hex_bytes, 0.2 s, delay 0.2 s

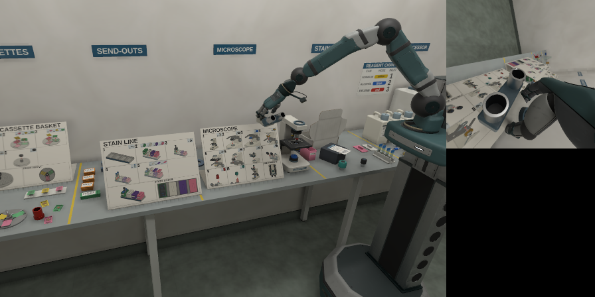R 223 448 1322, -13 82 55, -87 18 -46, 52, tips 15 15 124, 24 82 125, 7 83 125. Base. Camera 796, 1 43 90, 100 -3 0

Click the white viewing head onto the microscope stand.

8008008008008008009C48008008008008008008008008009477FC7A3
